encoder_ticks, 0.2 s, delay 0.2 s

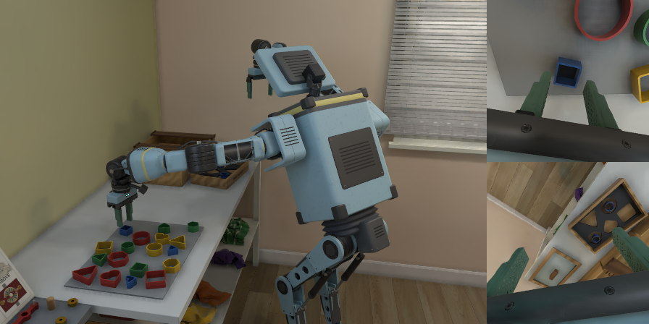R joints 145 3 -71 73 -67 115 -100, 432 20 411, 0 0 -100, 0 100 0, 110. L joints 85 100 -74 68 101 -77 -5, 283 769 61, -1 0 -100, -46 89 0, 43. Torso joints 399. Base. Camera -1164 1330 841, 75 -57 -35, -60 -80 1
3702,2085,1235,2877,1289,3362,906,110,3010,3186,1206,2825,3200,1170,1993,43,399,0,0,2048

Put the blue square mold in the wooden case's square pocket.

3702,2085,1235,2877,1289,3362,906,110,3002,3182,1190,2825,3208,1193,1993,43,399,0,0,2048
